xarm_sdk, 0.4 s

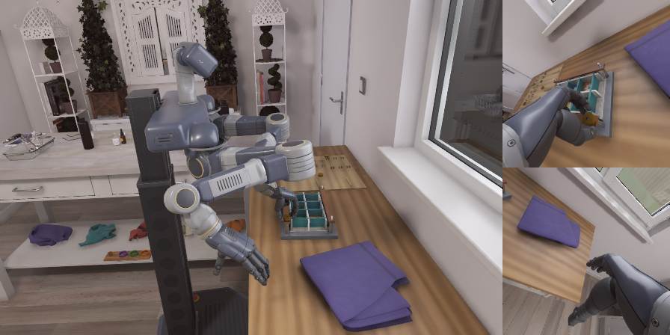R 140 -527 202, 0 0 -100, 96 -27 0, 96, tips 15 -12 123, 21 106 124, 4 106 125, -13 107 122, -28 104 102. L 343 -131 92, 4 2 -100, -92 -39 -5, 33, tips 15 -23 124, 23 -71 126, 6 -71 125, -10 -40 66, -22 -39 59. Base. Camera 113 -1178 755, 10 91 -40, 99 -13 -5
right.set_servo_cartesian([140.0, -526.7, 201.7, 180.0, -0.1, 74.5])
right.set_gripper_position(850)
right.move_thumb(15.0, -12.1, 123.1)
right.move_index(21.1, 105.7, 124.2)
right.move_middle(4.0, 106.3, 125.3)
right.move_ring(-12.5, 106.7, 121.6)
right.move_little(-28.1, 104.4, 102.2)
left.set_servo_cartesian([342.7, -131.3, 92.1, -177.3, 0.0, -67.1])
left.set_gripper_position(290)
left.move_thumb(14.9, -23.1, 124.1)
left.move_index(23.2, -70.9, 125.8)
left.move_middle(6.3, -70.7, 125.2)
left.move_ring(-10.0, -40.2, 65.8)
left.move_little(-21.6, -39.4, 59.4)
base.move(0.0, 0.0, 0.0)

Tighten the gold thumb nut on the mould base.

right.set_servo_cartesian([139.9, -526.5, 201.8, 180.0, -0.1, 74.5])
left.set_servo_cartesian([341.7, -131.8, 93.7, -177.3, 0.2, -57.1])
left.set_gripper_position(291)
left.move_thumb(15.1, -23.2, 124.2)
left.move_index(23.2, -71.1, 125.8)
left.move_middle(6.4, -70.6, 125.2)
left.move_ring(-10.0, -40.2, 65.2)
left.move_little(-21.1, -39.3, 59.6)
base.move(0.0, 0.2, 0.0)
